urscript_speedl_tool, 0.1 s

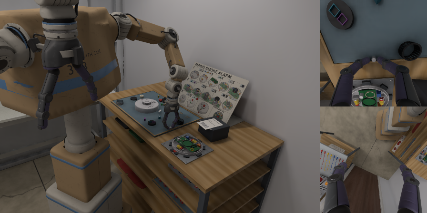R -181 243 463, 0 100 0, 44 0 90, 126, tips 0 -74 146, 0 74 147. L 87 681 1119, 0 100 0, 82 0 57, 17, tips 0 17 146, 0 -16 147. Base. Camera 707, 2 45 89, 100 -5 0

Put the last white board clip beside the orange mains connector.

speedl(in_tool([0.000, 0.000, 0.000, 0.00, 0.00, 0.00]), a=5) # right
rq_move(0) # right
set_thumb([0.000, 0.000, 0.000]) # right
set_index([0.000, 0.000, 0.000]) # right
speedl(in_tool([0.000, 0.000, 0.000, 0.00, 0.00, 0.00]), a=5) # left
rq_move(220) # left
set_thumb([0.000, 0.000, 0.000]) # left
set_index([0.000, 0.000, 0.000]) # left
set_base([0.000, 0.000, 0.00])
